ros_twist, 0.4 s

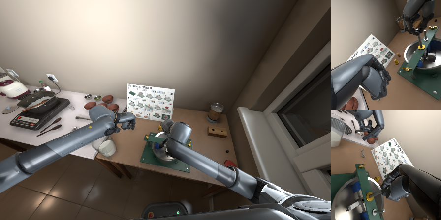R 479 -43 239, 12 -8 -99, 92 38 8, 0, tips 17 40 123, 24 52 123, 6 57 125, -14 43 56. L 532 169 248, 0 -1 -100, -76 65 -1, 0, tips 24 -44 81, 23 -47 123, 6 -43 75, -13 -40 67. Base. Head -4 46. Camera 130 -6 799, 69 -5 -72, -7 -100 0

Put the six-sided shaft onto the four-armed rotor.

right_twist: {linear: {x: 0.003, y: 0.002, z: -0.089}, angular: {x: 0.00, y: 0.05, z: 0.00}}
right_gripper: {position: 0.000}
right_thumb: {thumb_x: 0.000, thumb_y: 0.000, thumb_z: 0.000}
right_index: {index_x: 0.000, index_y: 0.000, index_z: 0.000}
right_middle: {middle_x: 0.000, middle_y: 0.000, middle_z: 0.000}
right_ring: {ring_x: 0.000, ring_y: 0.000, ring_z: 0.000}
left_twist: {linear: {x: 0.000, y: 0.000, z: 0.000}, angular: {x: 0.00, y: 0.00, z: 0.00}}
left_gripper: {position: 0.000}
left_thumb: {thumb_x: 0.000, thumb_y: 0.000, thumb_z: 0.000}
left_index: {index_x: 0.000, index_y: 0.000, index_z: 0.000}
left_middle: {middle_x: 0.000, middle_y: 0.000, middle_z: 0.000}
left_ring: {ring_x: 0.000, ring_y: 0.000, ring_z: 0.000}
cmd_vel: {linear: {x: 0.000, y: 0.000}, angular: {z: 0.000}}
head: {pan: 0.00, tilt: 0.00}
